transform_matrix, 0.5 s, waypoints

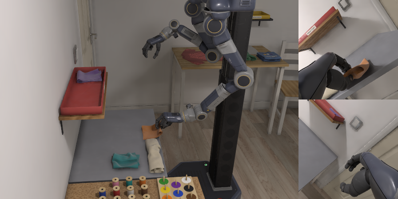R 334 -231 324, 25 6 -97, 93 25 26, 40, tips 15 19 124, 24 74 125, 6 74 125, -10 41 66, -21 39 60. L 318 154 39, 59 -3 -81, -80 4 -59, 0, tips 16 -43 122, 23 -59 125, 7 -58 124, -10 -43 56, -22 -42 51. Base. Camera 515 1616 942, -8 -89 -44, -100 9 0
right matrix: -0.259 0.932 0.253 0.334 0.966 0.251 0.063 -0.231 -0.005 0.261 -0.965 0.324; gripper: 0.040; thumb: 0.015 0.019 0.124; index: 0.024 0.074 0.125; middle: 0.006 0.074 0.125; ring: -0.010 0.041 0.066; little: -0.021 0.039 0.060
left matrix: -0.056 -0.804 0.592 0.318 -0.998 0.045 -0.034 0.154 0.001 -0.593 -0.805 0.039; gripper: 0.000; thumb: 0.016 -0.043 0.122; index: 0.023 -0.059 0.125; middle: 0.007 -0.058 0.124; ring: -0.010 -0.043 0.056; little: -0.022 -0.042 0.051
base: 0.000 0.000 0.000

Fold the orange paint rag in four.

right matrix: -0.264 0.931 0.251 0.334 0.964 0.255 0.069 -0.231 0.000 0.261 -0.965 0.324; thumb: 0.015 0.020 0.124; middle: 0.006 0.075 0.125; ring: -0.010 0.041 0.064
left matrix: -0.057 -0.748 0.662 0.334 -0.998 0.046 -0.034 0.152 -0.005 -0.662 -0.749 0.083; thumb: 0.017 -0.052 0.119; index: 0.022 -0.052 0.123; middle: 0.006 -0.053 0.122
base: 0.000 0.001 0.000
